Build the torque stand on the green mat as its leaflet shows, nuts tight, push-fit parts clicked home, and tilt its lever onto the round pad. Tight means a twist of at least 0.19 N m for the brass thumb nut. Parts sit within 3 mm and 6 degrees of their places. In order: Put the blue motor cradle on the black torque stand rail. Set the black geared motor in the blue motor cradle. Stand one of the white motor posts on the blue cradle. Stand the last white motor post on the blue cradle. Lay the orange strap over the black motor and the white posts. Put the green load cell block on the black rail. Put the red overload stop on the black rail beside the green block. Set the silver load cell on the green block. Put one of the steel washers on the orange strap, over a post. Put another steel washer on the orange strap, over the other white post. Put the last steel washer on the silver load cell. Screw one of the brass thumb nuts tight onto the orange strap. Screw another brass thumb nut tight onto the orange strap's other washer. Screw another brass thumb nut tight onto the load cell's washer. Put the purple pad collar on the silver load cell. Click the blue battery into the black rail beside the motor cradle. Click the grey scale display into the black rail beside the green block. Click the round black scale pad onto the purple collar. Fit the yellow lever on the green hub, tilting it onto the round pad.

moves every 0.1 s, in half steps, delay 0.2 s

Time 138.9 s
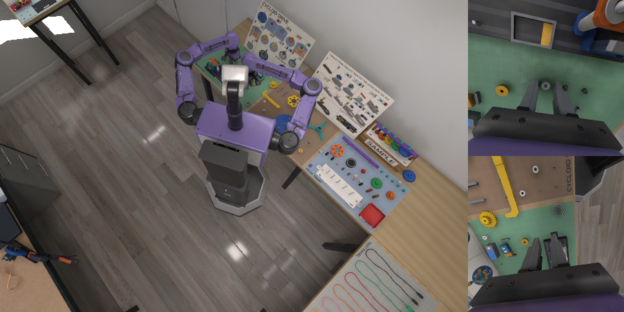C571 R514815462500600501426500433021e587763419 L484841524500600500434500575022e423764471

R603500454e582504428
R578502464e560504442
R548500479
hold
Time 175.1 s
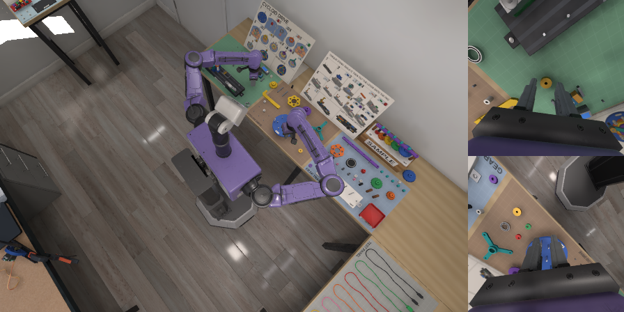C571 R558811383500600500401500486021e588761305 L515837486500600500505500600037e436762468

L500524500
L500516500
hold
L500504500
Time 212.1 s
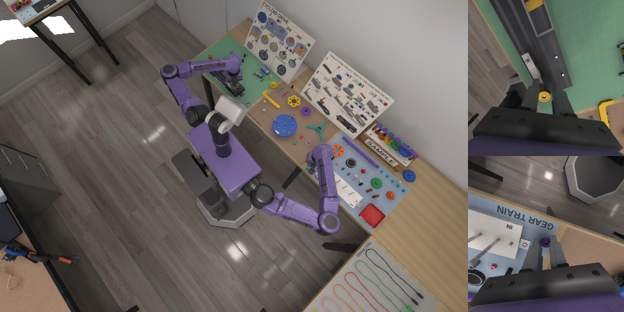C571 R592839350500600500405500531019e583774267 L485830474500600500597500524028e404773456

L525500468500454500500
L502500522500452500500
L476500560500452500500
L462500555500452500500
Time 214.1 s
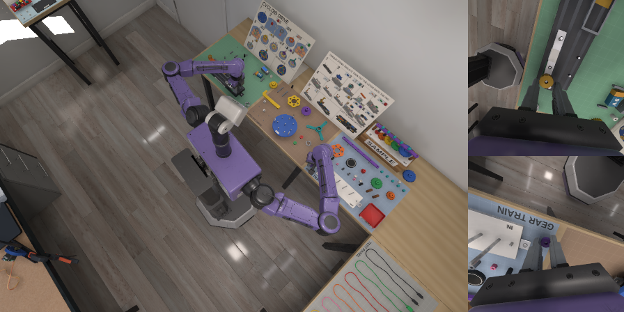C571 R592839350500600500405500531019e583774267 L486830473500600500565500576029e405771457

L504502482
L543500454
L552500459
L538500484
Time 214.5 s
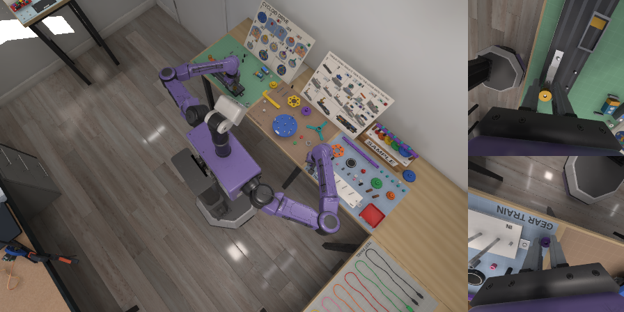C571 R592838351501600500405501531019e583774267 L485830472500600501565500576028e403774456

L494500521
L455500548
L445500543
L462500520
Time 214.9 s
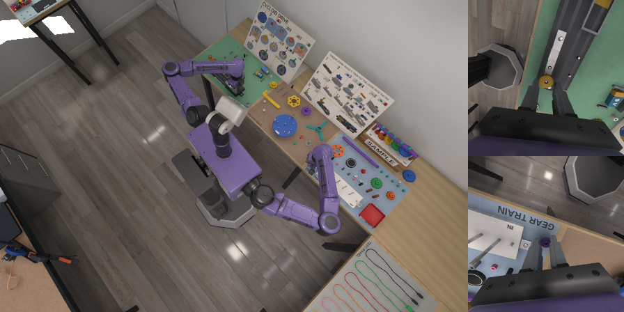C571 R592839350500600500405500531019e583774267 L486830473500600500565500576029e405771457

L506502480500500500500
L543500452
L552500459
L538500484
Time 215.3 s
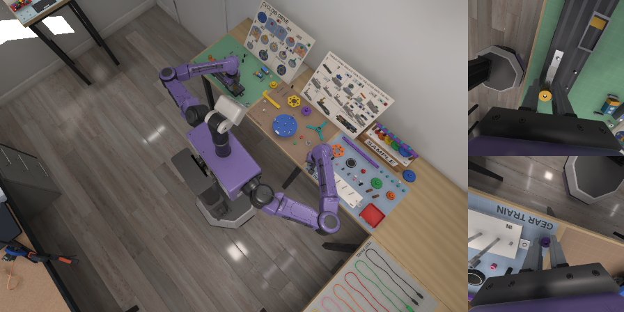C571 R592839350501600500405500531019e583774267 L487830471500600501565500576028e403774456

L494500521
L457500548
L445500543
L462500520
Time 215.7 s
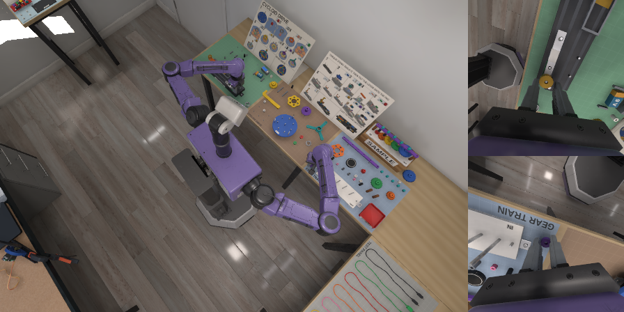C571 R592839350500600500405500531019e583774267 L486830473500600500565500576029e405771457

L506502482
L543500454
L552500459
L536500483
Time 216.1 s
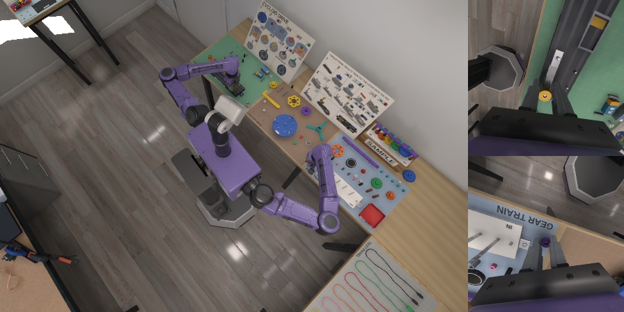C571 R592838350501600500405500531019e583774267 L486831472500600500565500576028e403774456

L494500523
L455500548
L445500543
L462500520
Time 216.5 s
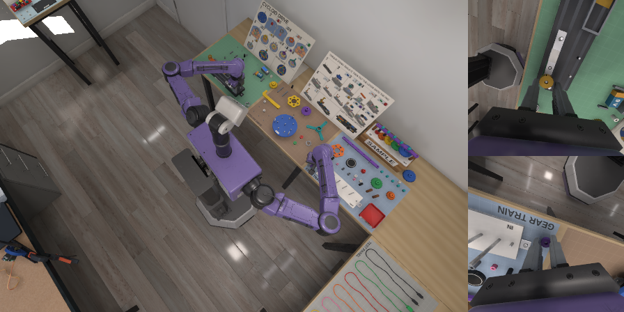C571 R592839350500600500405500531019e583774267 L487830472499600500565500576029e405771457

L506502480
L543500454
L552500459
L538500484
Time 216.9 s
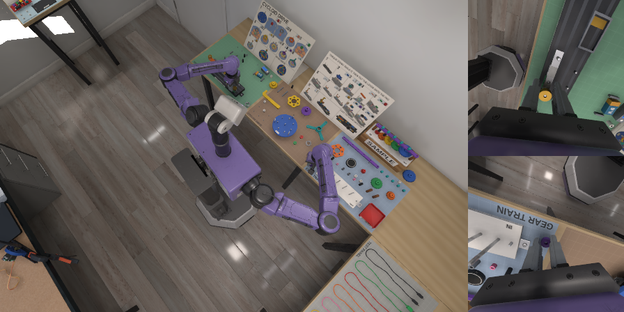C571 R592838350501600500405500531019e583774267 L486831472500600501565500576028e403774456

L494500521
L455500548
L445500543
L462500520
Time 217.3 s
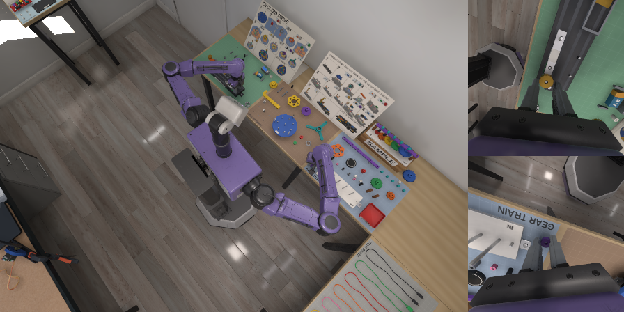C571 R592839350500600500405500531019e583774267 L486830473500600500565500576028e405771457

L506502480
L543500454
L552498459
L538498484
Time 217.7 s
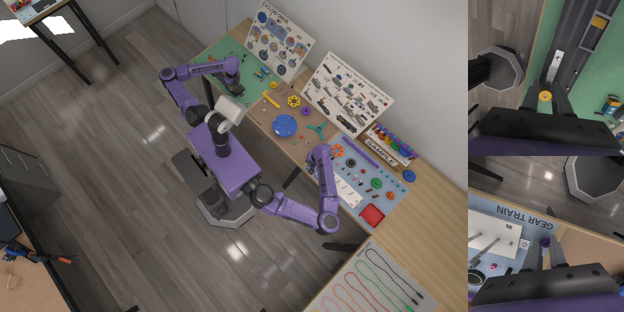C571 R592839350501600500405500531019e583774267 L487831471500600501565500576028e403774456

L494500523
L457500548
L447502547
L461502530
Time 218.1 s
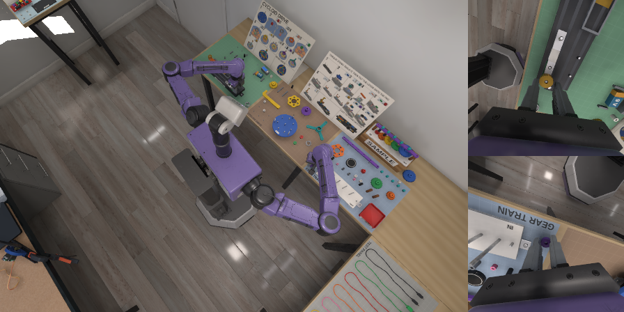C571 R592839350500600500405500531019e583774267 L486830473500600500565500576029e405771457

hold
hold
hold
hold
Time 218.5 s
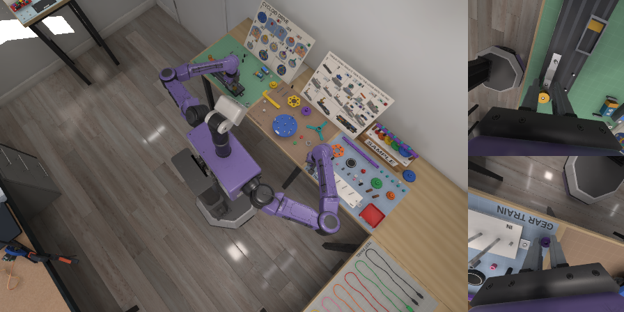C571 R592839350500600500405500531019e583774267 L483831476500600500565500576028e401777455

hold
L500500500
hold
hold
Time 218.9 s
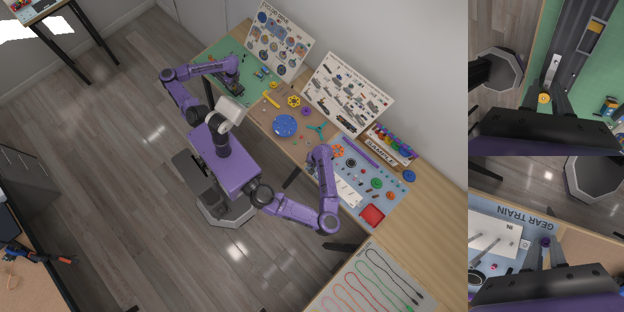C571 R592839350500600500405500531019e583774267 L483831476500600500565500576028e401777455

L500498498
L500498498
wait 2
L498500496
L501500488
L525500468
L551500451
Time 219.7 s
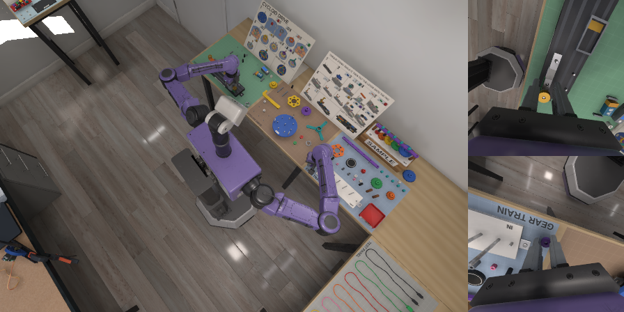C571 R592839350500600500405500531019e583774267 L483830475500600500565500576028e401777454

L554500459
L538498482
L494498520
L457500548
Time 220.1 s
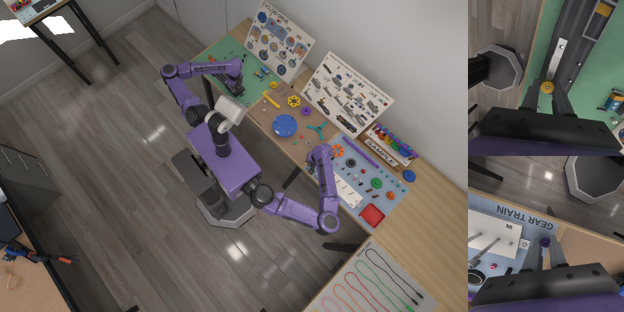C571 R592839350500600500405500531019e583774267 L490830469499600501565500576028e407769459

L445502543
L460500522
L491502493
L517500474
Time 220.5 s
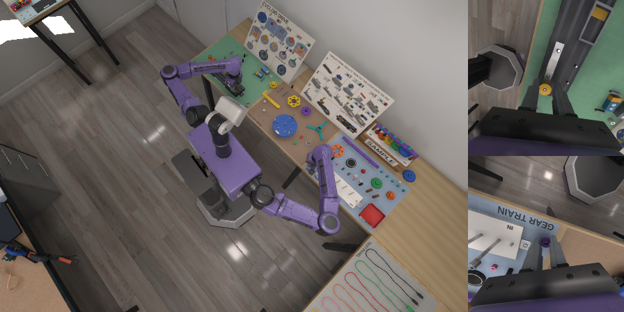C571 R592838350501600500405500531019e583774267 L483830475500600500565500576028e402776455

L524500476
L519500488
L512498497
hold
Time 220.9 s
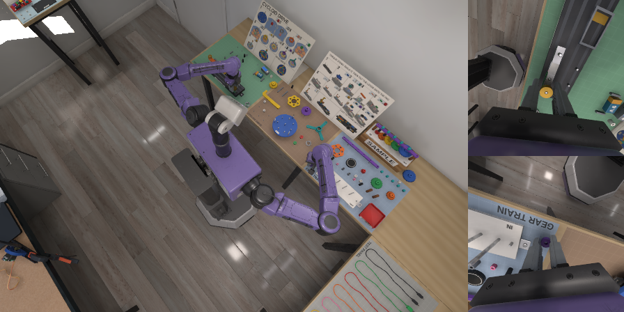C571 R592839350500600500405500531019e583774267 L486831472500600501565500576028e404774456

hold
L500500500500500500485
hold
hold
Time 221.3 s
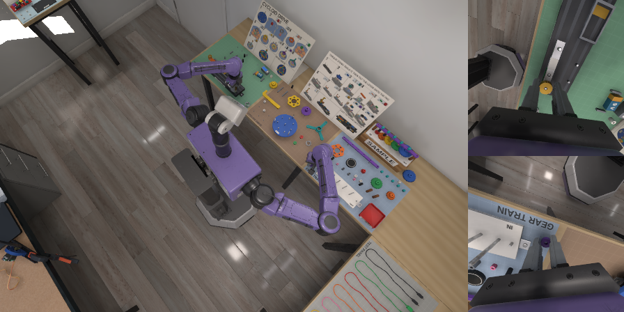C571 R592839350500600500405500531019e583774267 L487830472500600500565500576028e404773457

hold
L500500500500506500500
L500500500500540500500
L500500500500580500500
L500500500500612500500
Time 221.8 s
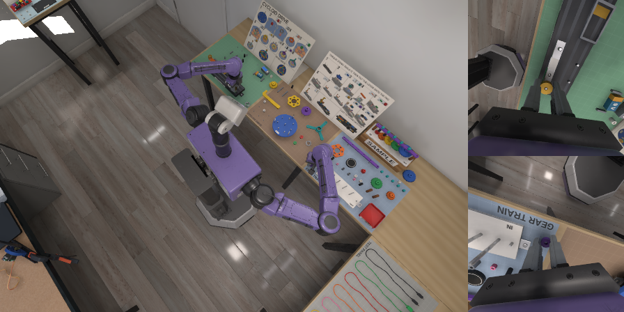C571 R592839350500600500405500531019e583774267 L487830472500600500566500575023e404773457

L500500500500624500500
L500500502500606500500
L500500500500484500500
hold
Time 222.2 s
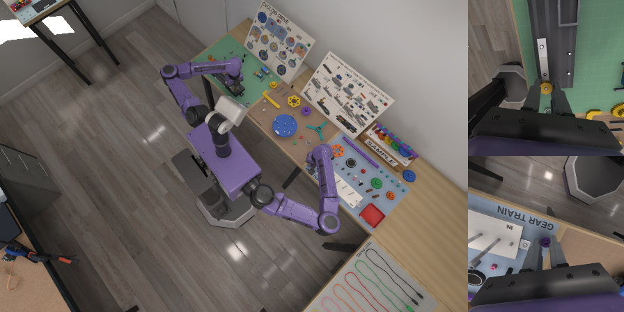C571 R592839350500600500405500531019e583774267 L486830472500600500596500529024e404773457

hold
hold
hold
R500478500 L500500500500496500510
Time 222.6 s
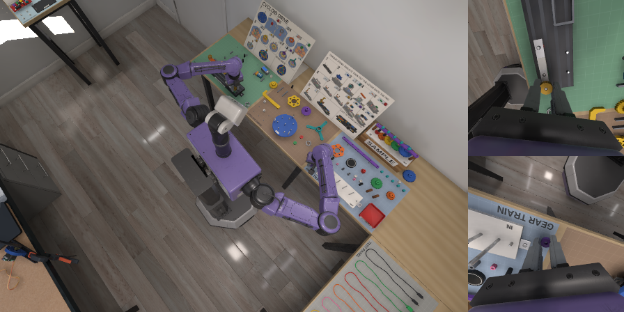C571 R592839350500600500405500531019e583774267 L486830472500600500591500541024e404773457

R500454500 L500500500500498500508
R500416500
R500390500
R498390500
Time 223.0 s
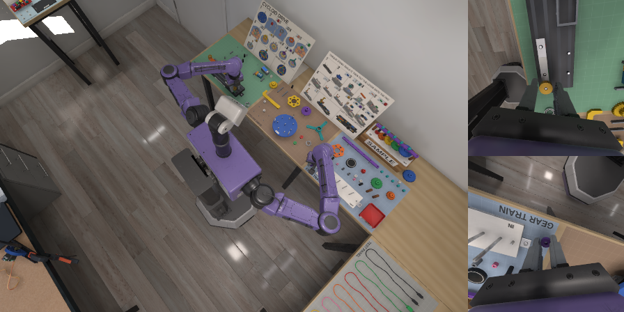C571 R592833350501600500405500531019e583772267 L487830472500600500590500543031e404773457

R498408500e502474504 L500498500
R498440500 L500488500
L500474500
L502454500
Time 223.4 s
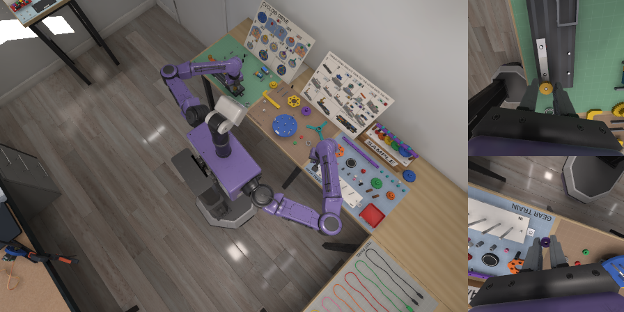C571 R592819350501600501405500531019e583767267 L486830472500600500590500543031e404772457

L500438500
L500438500
L500448500
L500468500
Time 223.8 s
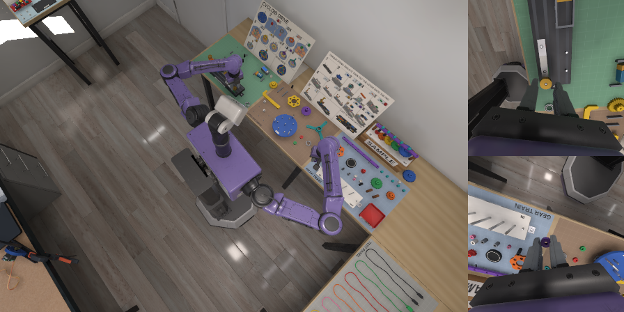C571 R592816350500600500405500531019e583766267 L487823472500600500590500543031e404772457

L500482500
hold
hold
hold
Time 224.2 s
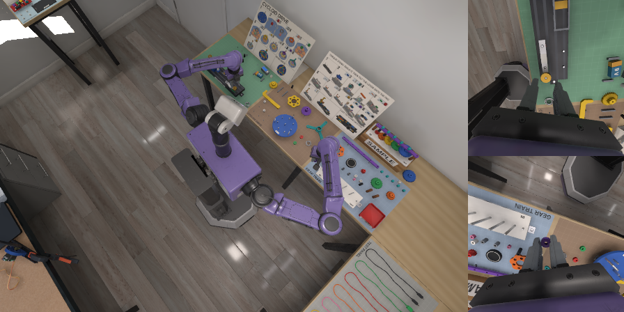C571 R592816350500600500405500531019e583766267 L487818472500600500590500543031e404771457

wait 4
L500502502
hold
hold
L500500500
hold
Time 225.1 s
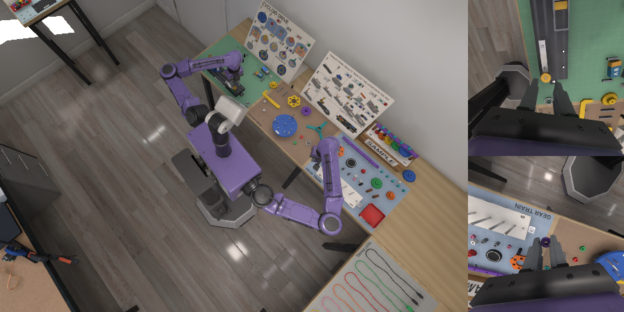C571 R592816350500600500405500531019e583766267 L486818472500600500590500543031e404771457

hold
B497500504
B488500516
B475499532
L490498497 B463499546
R490494497 B454498555
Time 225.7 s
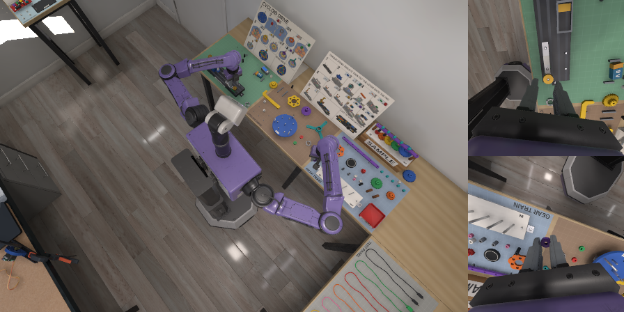C571 R590817353500600500404500528019e582766270 L480818471499600500589501546031e394771450

L492496495 B449497563
R500500500 B447497568
B449497565
B454498558
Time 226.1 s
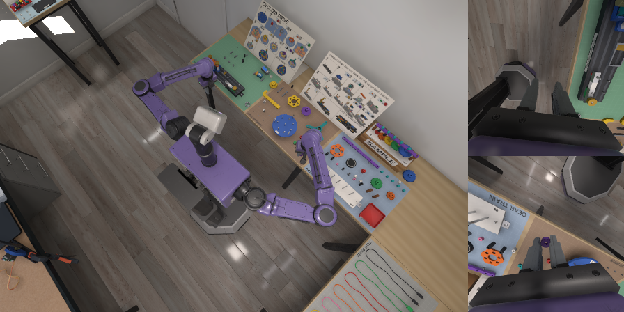C571 R568816361500600500401500510019e576766279 L439818457500600500579500561031e358772420

B462498548
B473499534
B486500518
R506504503 L508502505 B498500508
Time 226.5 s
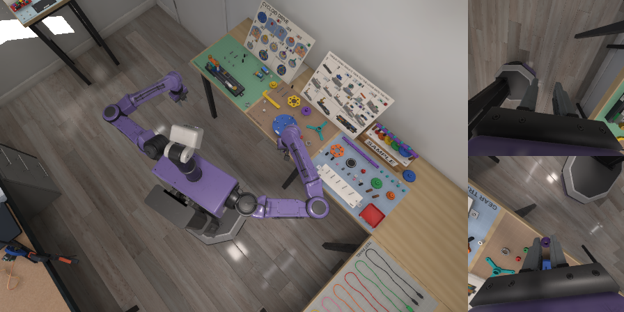C571 R547816365501600501400501492019e571766285 L403818437500600501567500574031e333772392

R508504503 B506500514
L506502505 B512500527
R498500502 L498502502 B518501541
B523501552
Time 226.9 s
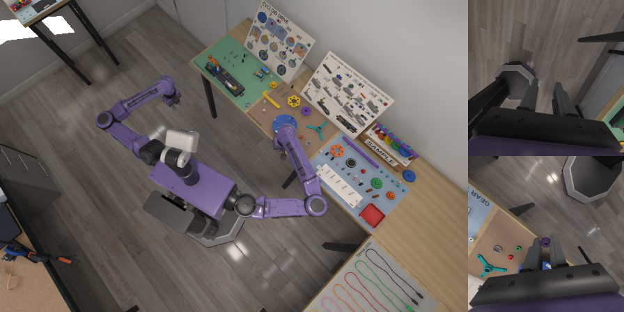C571 R547816369500600501401500490019e572766291 L401818437499600500565500576031e331771390

B527501560
R500500504 B530502567
R500500502 L498500500 B533502574
B535503576
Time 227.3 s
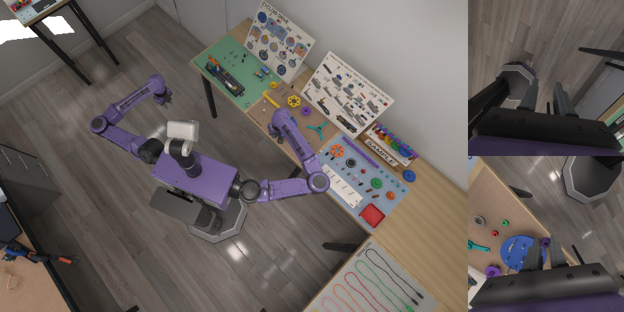C571 R538816399500600501404500472019e577766325 L382818439499600500550500587031e322771381

B536503578
R498500502 B535503577
B534503574
B532502569
